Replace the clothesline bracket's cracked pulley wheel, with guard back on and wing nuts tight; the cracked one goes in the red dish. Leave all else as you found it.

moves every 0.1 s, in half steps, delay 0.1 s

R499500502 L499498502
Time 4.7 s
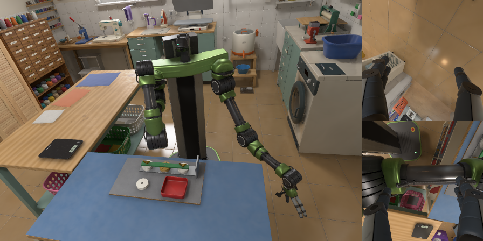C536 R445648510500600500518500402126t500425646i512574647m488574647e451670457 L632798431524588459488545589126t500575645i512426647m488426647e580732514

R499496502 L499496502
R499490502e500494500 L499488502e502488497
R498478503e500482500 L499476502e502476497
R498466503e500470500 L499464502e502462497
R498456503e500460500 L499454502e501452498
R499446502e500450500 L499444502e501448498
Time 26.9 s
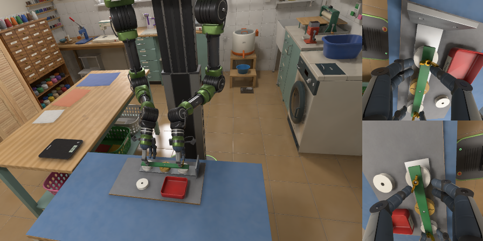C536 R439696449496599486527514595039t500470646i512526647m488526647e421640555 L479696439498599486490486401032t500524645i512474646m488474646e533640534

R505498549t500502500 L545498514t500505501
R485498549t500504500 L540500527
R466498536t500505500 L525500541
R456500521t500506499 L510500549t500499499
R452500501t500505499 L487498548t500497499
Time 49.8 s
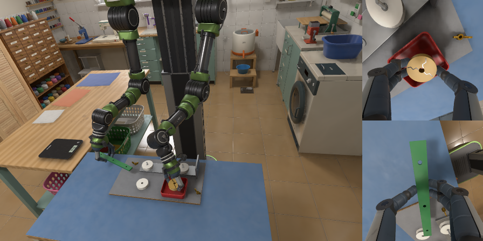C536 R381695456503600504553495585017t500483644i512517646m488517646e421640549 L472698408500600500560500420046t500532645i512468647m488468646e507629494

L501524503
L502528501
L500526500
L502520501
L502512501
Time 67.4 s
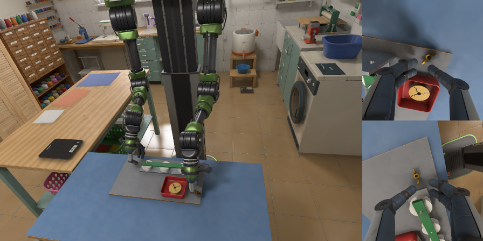C536 R421700454503600507540493591023t500479646i512520647m488520646e422640553 L492702405501600507490507401020t500519646i512482647m488482647e521634500

R498512499498482499500t500502500i500498500m500499500 L501512503
R500524500t500505499i500496499m500496500
R500528500t500506498i500495499m500495499
R502522501t500498501i500501501m500501501
R501512503i500503501m500502501
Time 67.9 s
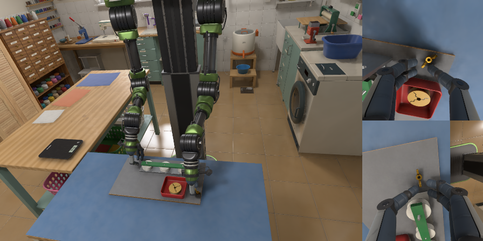C536 R421703453502600507528493596013t500485644i512515646m488516646e422640553 L493705405501600507489507401020t500519646i512482647m488482647e521634500

R501504503
hold
hold
Rt500505500i500496500m500496500 Lt500496500i500504500m500505500
Ri500495500m500495500 Lt500495500i500505500
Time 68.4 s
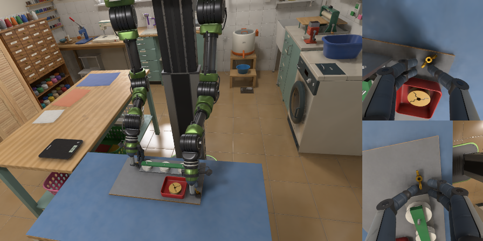C536 R421705453502600506528493596019t500481646i512518647m488518647e422640553 L492705405501600507489507401020t500519646i512482647m488482647e521634500

Rt500506500i500495500m500495500 Lt500495500i500505500m500506500
Rt500506500i500495500m500495500 Lt500495500i500505500m500506500
Rt500505500i500495500m500494500 Lt500495500i500505500m500506500
Rt500506500i500495500 Lt500495500i500505500m500506500
Rt500506500i500495500m500494500 Lt500495500i500506500m500506500
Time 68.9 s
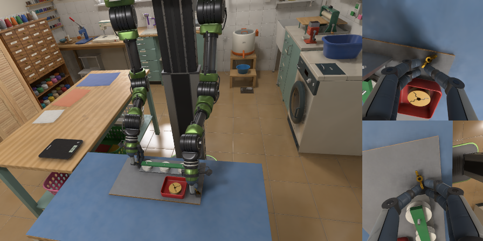C536 R421705453502600506528493596004t500490646i512511647m488512647e422640553 L492705405501600507489507401004t500511646i512489647m488491647e521634500

Rt500504500i500495500m500493499 Lt500495500i500506500
Rt500502499i500498499m500497499 Lt500499500i500501500m500501500
R502488501t500504497i500496497m500495497 L500488500t500496498i500503498m500504498
R502474501t500508495i500494496m500496497 L499472502t500493496i500506497m500506497
R504452500t500504498i500497499m500498499 L499450506t500491495i500508496m500507496
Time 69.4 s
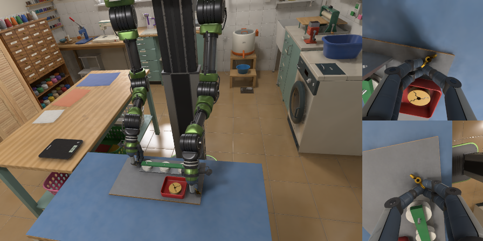C536 R421704453502600506528493596000t500494645i512508646m488506646e422640553 L492704405501600507489507401000t500507645i512492647m488496646e521634500

R513438498501500503500t500502499 L496438516t500492496m500506497
R541440488502502505500i500496499 L484442541499502497500
R568454476502504508500 L469458572500504496500
R586474468504506509500 L453476609499508493500
R588488469504506509500 L443490631499510493500
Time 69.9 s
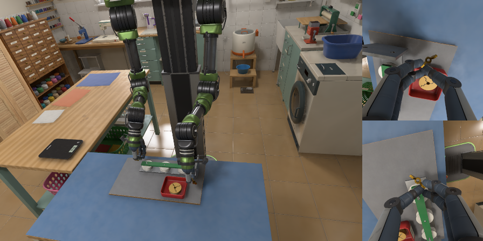C536 R429693450499600507530493595000t500495644i512508647m488505646e423640550 L489693413502600507487507401000t500506644i512493646m488498645e521636506

R566496480 L441496634499510493500
R538498489501502503500 L448498622499508493500
L462498589
L476500555501504498500
L488500525
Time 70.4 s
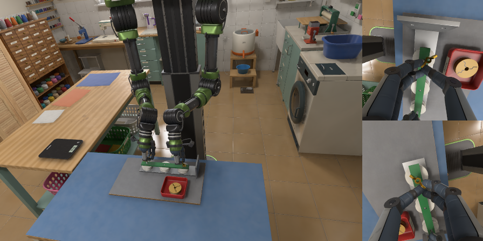C536 R439692447496600509532493594000t500495644i512508647m488505646e425639542 L478692438508600505482506402000t500506644i512493646m488498645e525639523

hold
hold
hold
hold
R499500502499500502500 L501502503497500498500
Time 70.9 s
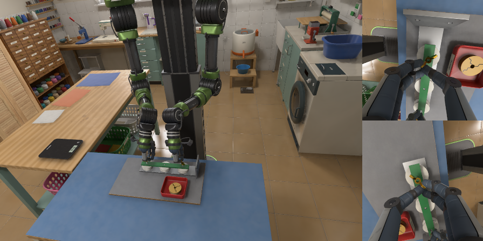C536 R439693446496600509532493594000t500495644i512508647m488505646e425639542 L477693440508600506481507402000t500506644i512493646m488498645e526639525

R497500501498502503500 L501506503492500498500
R500504500 L501510503
R500508500 L499508502
R500510500
R499508502
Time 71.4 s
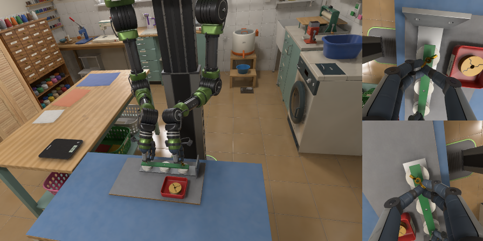C536 R439694446494600508533494594000t500495644i512508647m488505646e425639542 L477694440509600502481504402000t500506644i512493646m488498645e527640526

hold
R501502503
R501500503
hold
hold
R501500503 L501502503
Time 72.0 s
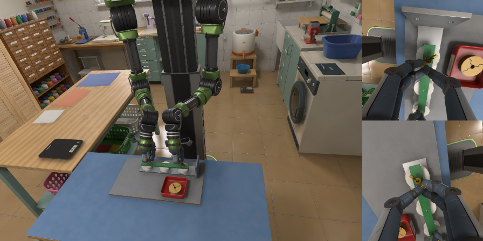C536 R439695446494600508533494594000t500495644i512508647m488505646e425639542 L477694440509600502481504402000t500506644i512493646m488498645e527640526

R501502503t500501500i500495498 L501504503
L501504503
R499502502 L502504501
L502500501t500494497i500508496
Rt500503499 Lt500495498i500507497m500504498
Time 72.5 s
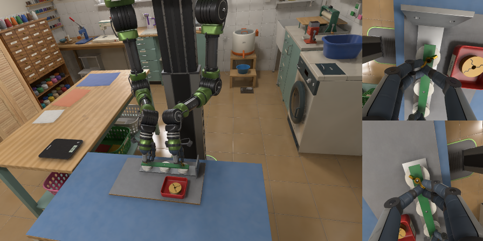C536 R439695446494600508533494594000t500494645i512507646m488505646e425639542 L477695440509600502481504402000t500505644i512493646m488498645e527640526

hold
Lt500494498i500508497m500505498
hold
R501500503t500502500i500497499 Lt500495498i500506498m500503499
Rt500501500i500499500 Lt500499499i500502499m500501499
Rt500499500i500501500m500501500 Lt500501500i500499500m500499500
Rt500498500i500502500m500502500 Lt500502500i500498500m500498500
Rt500496500i500504500m500504500 Lt500504500i500497500m500497500
Rt500495500i500505500m500505500 Lt500505500i500496500m500495500
Rt500485500i500512500m500513501 Lt500514501i500487500m500485501
Rt500482500i500516500m500517501 Lt500518501i500484500m500480501
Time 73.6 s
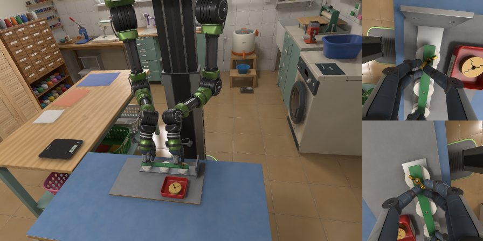C536 R439696446494599508533494594002t500490646i512511647m488508646e425639542 L477695440509600502481504402000t500509644i512490646m488495645e527640526

Ri500513500m500515501
Rt500492500 Lt500508500
Lt500503500m500495500
hold
R499498502498498499500 L501500503497498501500
R499500506488496500500 L502500505490494506500
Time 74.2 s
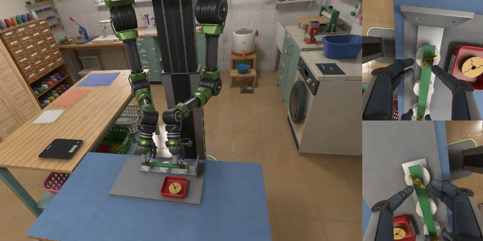C536 R439695446494600508533494594035t500473646i512526647m488525647e425639542 L477695440509600502481504402035t500527645i512475646m488475646e527640526

R496502511478494499500 L504502509482492513500
R495502518469492499500 L505502512477488517500
R495500518467492498500 L506500515475488516500
R493500512476494498500 L500500512483492511500
R491500504 L494500510490496506500
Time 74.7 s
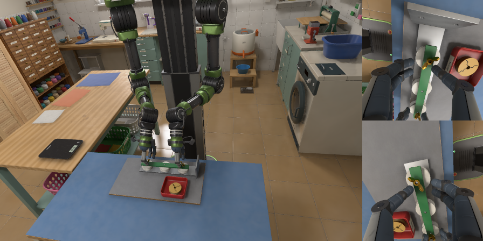C536 R438696448495600492529509595036t500473646i512526647m488526647e422640552 L478696441501600490488491401035t500527645i512474646m488474646e532640533

R483500497496498500500 L491502516
R475500500 L493502526
R468500512 L505500537
R469500526 L521498541
R479498538 L536498534
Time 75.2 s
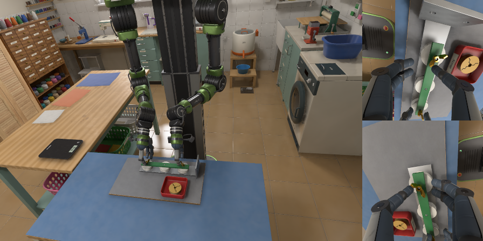C536 R435696448496599487527514595036t500473646i512526647m488526647e421640557 L476696444498599486490486402035t500527645i512474646m488474646e535640536

R490500547 L547500519
R509498546 L548500497
R526500540t500503499 L545500477t500498499
R542500523t500504499 L529500459t500499500
R547500506 L513500452
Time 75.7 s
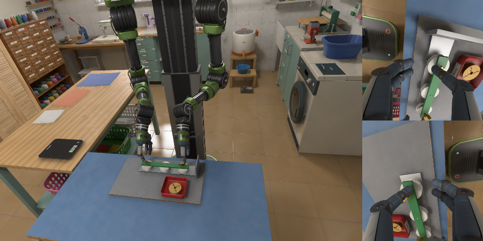C536 R433696457496599486527514595038t500470646i512526647m488526647e419639565 L485696447498599486489486402035t500526645i512474646m488474646e539639542

R547500485t500504499 L488500455
R538500468 L472500464t500503501
R522500457 L461500480t500504501
R505500455 L457500495t500504501
R484498459t500498501 L459498512t500504500
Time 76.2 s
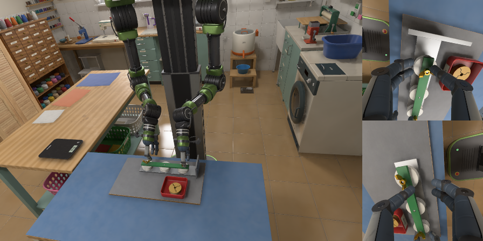C536 R441696454496599487528514595032t500476644i512526647m488526647e420639559 L483696439499599486490486401033t500525645i512474646m488474646e534640536

R468498471t500496501 L463498525t500503500
R458498488 L476498539
R457500504t500495501 L489498549
R463500518t500495501 L509500546t500498500
R471500527t500496501 L523500538t500496499
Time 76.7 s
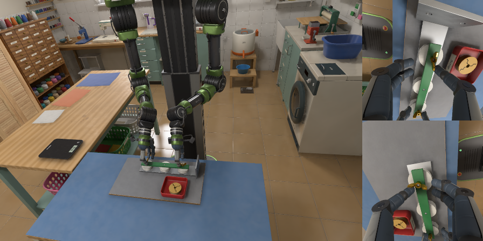C536 R436696448496599487527514595034t500475645i512526647m488526647e421640556 L477696444499599486490486402040t500531646i512474646m488474646e534640536

R481500531 L529500523t500495499
R493500526 L528500511t500494499
R499498518t500502500 Lt500494499
R501498510t500503500 L512500500
Rt500504500 Lt500497500
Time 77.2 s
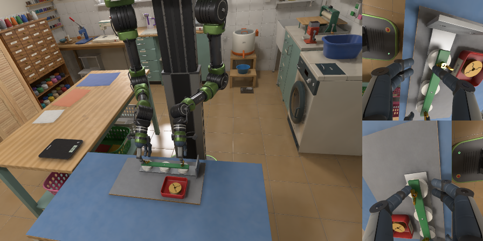C536 R432696452496599487527514595040t500469646i512526647m488526647e420639561 L480696448498599486490486402037t500528645i512474646m488474646e538639540

Rt500505499
Rt500505499
Rt500505499
Rt500505499
Rt500505499 Lt500501500
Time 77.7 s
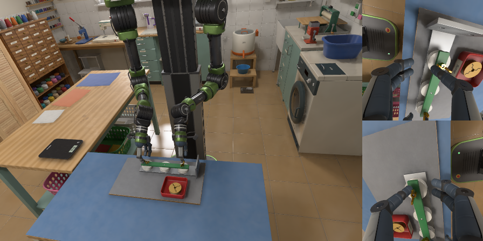C536 R432696453496599487527514595038t500471646i512526647m488526647e420639561 L481696448498599486490486402033t500525645i512474646m488474646e538639540

R502500505 L505500503
R501500510t500505499 L507500504t500502500
R504500521 L518500501
R511500529 L529500493
R527500529t500504499 L532500479t500501501
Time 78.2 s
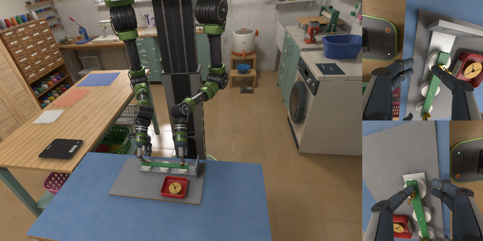C536 R432696453496599487527514595036t500473646i512526647m488526647e420639562 L482696448498599486490486402035t500526645i512474646m488474646e539639541

R540500522 L529500464t500502501
R549498502t500503499 L511500456
R545500484t500502499 L491500454t500503501
R536500465t500500499 L472500464t500504500
R518500455 L460500478
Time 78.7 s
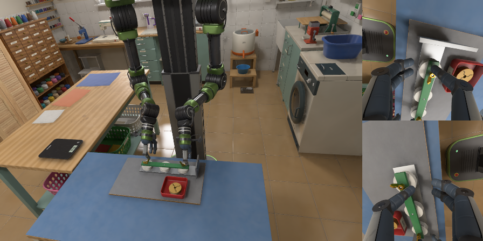C536 R439696457496599486528514595032t500477645i512526647m488526647e419639562 L486697442498599486490486402034t500525645i512474646m488474646e536639539

R498500453t500497501 L456500496t500504500
R478500461t500496501 L458498513
R465500476t500494502 L466498529
R456498492 L474498538
R457498508t500494501 L491498545t500498500
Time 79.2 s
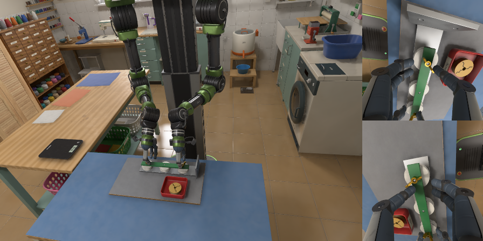C536 R439697448496599487527514595032t500476644i512526647m488526647e422640555 L478697440499599486490486401039t500531646i512474646m488474646e533640534

R461498522 L510498549t500497500
R470500534t500497501 L530500542t500496500
R481500542 L543500526t500494499
R500500546t500501500 L549500507t500494499
R519500545t500503500 L548500488t500494499
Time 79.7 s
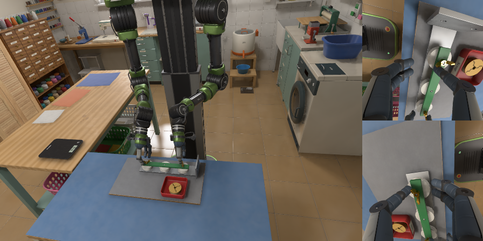C536 R431697451496599487527514595040t500468646i512526647m488526647e421639560 L480697448498599486490486402039t500530646i512474646m488474646e538639540

R537500532t500504499 L538500468
R546500516t500505499 L522500455
R549498495t500506499 L501500453
R544498479t500506499 L482500458t500503501
R532498463 L468500471t500504501
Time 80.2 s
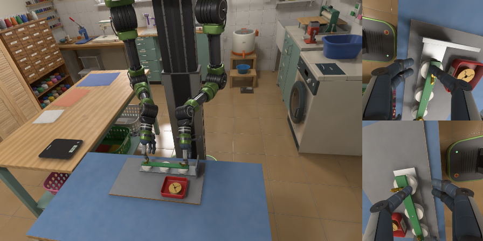C536 R438697457495599487528514595037t500472646i512526647m488526647e419639564 L486697442498599486490486402031t500522645i512474646m488474646e536639540

R515500453 L459500487t500505501
R494500453 L457500504t500505501
R476500461t500498500 L458500518t500505501
R462500479t500496501 L466498532
R457498495 L478498543
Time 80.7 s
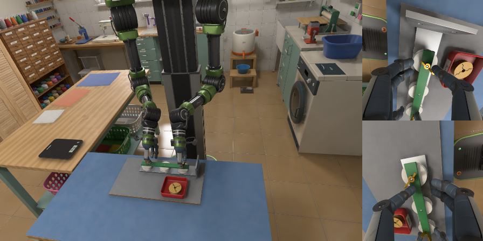C536 R440697448496599487527514595031t500477645i512526647m488526647e421640555 L479697439499599486490486401037t500528646i512474646m488474646e533640534

R457498512t500495501 L498498549
R463498525t500496501 L517498548t500498499
R472498537t500497500 L535500536t500496499
R486500545 L545500518
R506500547 L548500497t500495499
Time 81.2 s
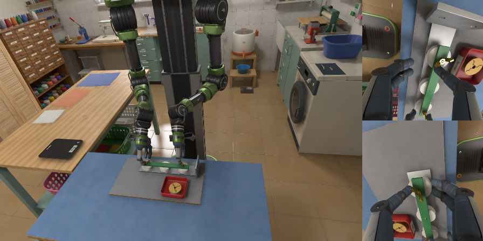C536 R432697450496599487527514595038t500471646i512526647m488526647e421640559 L479697448498599486490486402040t500531646i512474646m488474646e537639539

R524500543 L546500480t500495499
R539500529t500504500 L532500463
R547500510 L515500453
R548500488t500506499 L494500453
R543498471 L477500462t500503500
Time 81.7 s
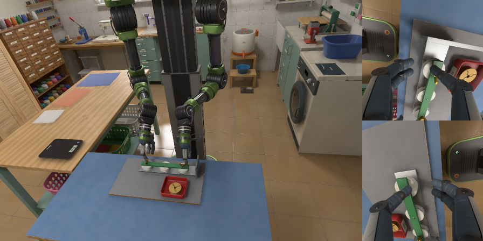C536 R436697458495599487528514595038t500470646i512526647m488526647e419639564 L486697444498599486490486402032t500523644i512474646m488474646e537639540

R528498458t500503499 L462500477t500504501
R508498452 L456500492t500505501
R487500458t500499501 L458498509t500505501
R470500467t500497501 L461498524t500504501
R458500486t500496501 L472498537
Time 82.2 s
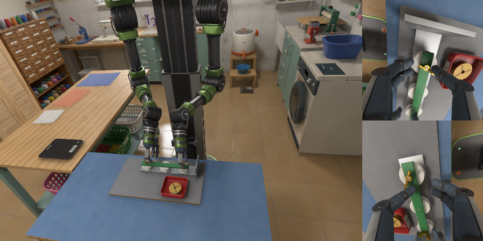C536 R442697451496599487527514595032t500477644i512526647m488526647e421640556 L481697439499599486490486401035t500526645i512474646m488474646e533640534

R456498501t500495501 L487500548
R461498517t500495501 L507498545
R469498526t500496501 L522500539
R482500529 L529500525t500496499
R493500526 L528500511t500495499
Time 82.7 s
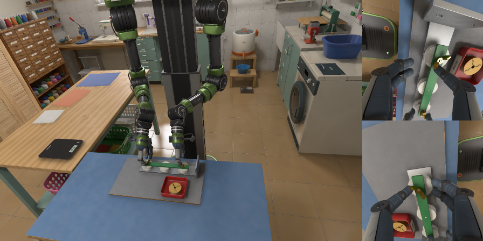C536 R434697449496599487527514595037t500472646i512526647m488526647e421640558 L477697446498599486490486402040t500532646i512474646m488474646e536639538

R499500518 L521498503t500494499
R500500512t500503499 L513500501t500493499
Rt500504499 Lt500493499
Rt500505499
Rt500506499 Lt500495499
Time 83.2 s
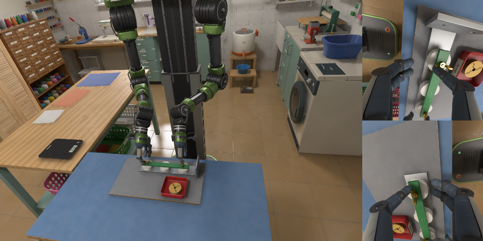C536 R431697452496599486527514595040t500469646i512526647m488526647e420639561 L480697448498599486489486402037t500528646i512474646m488474646e538639540

Rt500503499i500497500m500496500 L509498505t500494499i500503500m500503500
R501498498t500501499i500495500m500495500 L507488504i500505500m500504500
R499498493m500495500 L507476504t500495500m500504500
R500488491i500495500m500494500 L506460501t500495500i500504500m500504500
R502478497i500495500 L505448498500494500500t500496500i500504500m500504500
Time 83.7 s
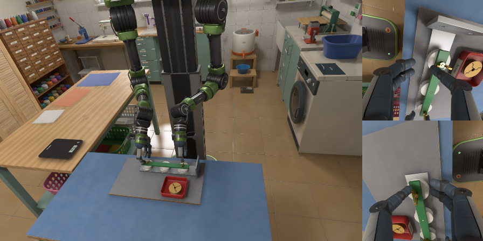C536 R431697452496599487527514595035t500470645i512522647m488522647e421639560 L481695448498599486489486402028t500522645i512478646m488477646e538639541

R503470499t500507499i500496499m500495499 L501456494502482501500i500504500m500504500
R500468500t500502500i500498500m500498500 L500472488505466503500t500495498i500504499m500503499
R501476498503500499500t500509500i500499500 L498486483509444505500t500499500i500502500m500502500
R503488495506500497500t500507498i500493498m500493498 L497494476512424507500t500496499i500503499m500503499
R511508481520502493500t500501500i500499500m500501500 L498498471514406508500t500491497i500507498m500508498
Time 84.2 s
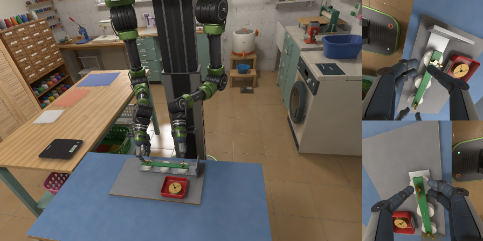C536 R432692451496599487527514595026t500474645i512518646m488517647e421639559 L482688446499599489508489401017t500517644i512483646m488482646e535640537

R516522468533502491500t500503500m500501500 L498498467516396509500t500500501i500501500m500501500
R516524468533502491500t500501501 L499498465516394509500t500504501i500498501m500499501
R512520479522500494500t500503501 L501498466516398509500
R507512492511500497500t500502499i500498499m500498499 L501502473513414505500
R502504501t500512495i500490496m500490496 L503510483511432504500t500501501
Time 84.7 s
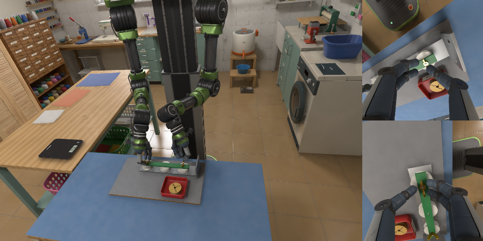C536 R434695446501600504529496596019t500480645i512516646m488516646e424640545 L481688440497600498568501427014t500516645i512485646m488484646e523639521

Rt500502500i500499500m500498500 L500526491508456502500
Rt500507498i500496499m500495499 L500542496503476502500
Rt500495503i500506502m500505502 L500540500502490501500
Ri500505502 L500530500
L500514500
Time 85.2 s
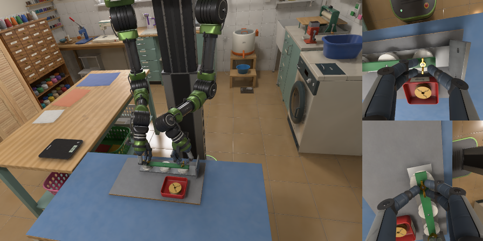C536 R434696446502600507529493596008t500486643i512512645m488512645e424639544 L481693437494600503591507460018t500518646i512483646m488484646e518637513

hold
R501498503 L501500503
hold
hold
R501498503t500503500i500496500m500497500 Lt500496499i500503500m500503500
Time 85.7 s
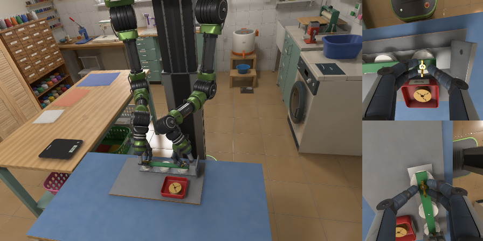C536 R434696445502600507529493596017t500482645i512517647m488517647e424639544 L481696436494600503592507461018t500518646i512483646m488484646e518637513

R502498505t500504500i500495500m500495500 L501500503t500494499i500504500m500504500
Rt500505500i500494500 Lt500494500i500504500m500504500
Rt500505500i500494500m500495500 Lt500496500i500505500m500504500
Rt500504500i500494500m500495500 Lt500496500i500505500m500504500
Rt500499500i500494500m500495500 Lt500501500m500504500
